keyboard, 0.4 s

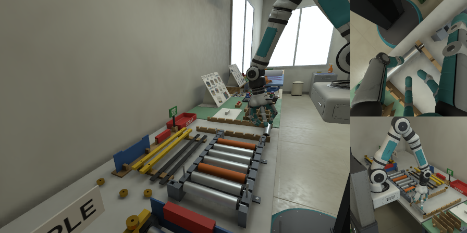R 431 341 836, 15 97 -19, -78 24 58, 44, tips 0 -30 146, 112 -36 130, 18 24 147, -18 25 146, -113 -37 129. Base. Camera 421, -2 31 95, 100 8 0

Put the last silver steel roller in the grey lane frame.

> d11 f10 w8 k1 q4
